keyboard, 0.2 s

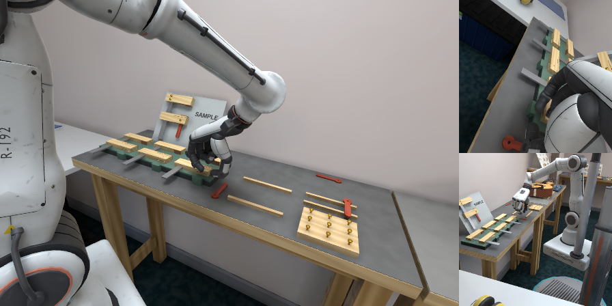R -44 335 566, 0 100 3, -83 -1 56, 12, tips 25 43 155, 25 90 156, 9 62 105, -14 57 94, -31 55 85. Base. Camera 392, 3 42 91, 100 -6 0

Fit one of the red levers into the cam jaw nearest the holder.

> d21 f17 s3 q7 x1
